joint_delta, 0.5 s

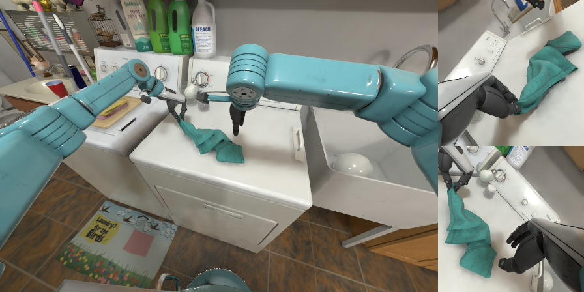R joints 105 16 -87 100 61 -95 90, 522 -20 1065, -1 0 -100, 99 -14 -1, 37, tips 15 21 124, 21 73 125, 4 73 125. L joints 88 30 -69 50 97 -67 -41, 659 215 992, 0 0 -100, -57 82 0, 0, tips 17 -37 125, 21 -52 126, 5 -43 123. Torso joints 301. Base. Camera 151 7 1357, 69 6 -72, 8 -100 0

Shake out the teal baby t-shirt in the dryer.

R463363472371460474588501t500499500i500500500m500500500 L510460518410529447375500t502464481i497525487m500507496
